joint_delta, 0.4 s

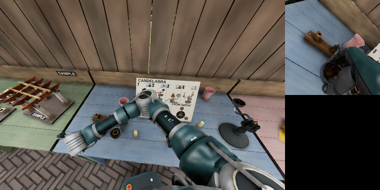R joints 71 -6 -105 96 -143 105 -55, 419 170 76, 5 -3 -100, 94 -35 5, 61, tips 15 8 125, 21 84 126, 3 84 125, -12 83 122, -27 85 109. Torso joints 761. Base. Camera 131 -20 662, 66 -17 -74, -25 -97 0

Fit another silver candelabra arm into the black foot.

R483508539515478533470482t503543489i499476496m501487497r500497500l500496500 B500500500
